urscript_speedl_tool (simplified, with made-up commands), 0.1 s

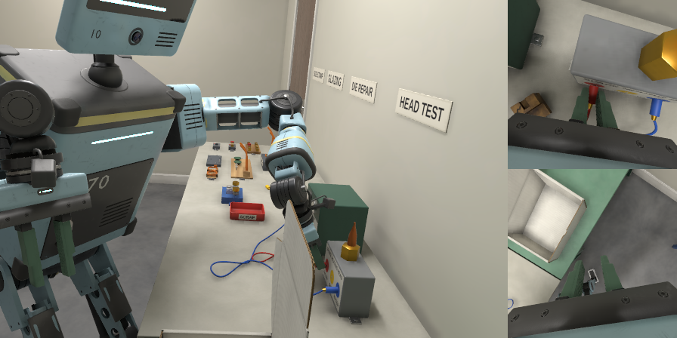R -240 297 481, 19 97 -17, -67 0 -74, 28. L 206 509 949, 47 88 4, 7 1 -100, 13. Base. Camera 1367, 2 28 96, 100 -8 0

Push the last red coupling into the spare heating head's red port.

right: speedl(in_tool([0.000, 0.000, 0.000, 0.00, 0.00, 0.00]), a=5)
right: rq_move(189)
left: speedl(in_tool([0.016, 0.003, 0.008, 0.00, 0.00, 0.00]), a=5)
left: rq_move(255)
set_base([0.000, 0.000, 0.00])
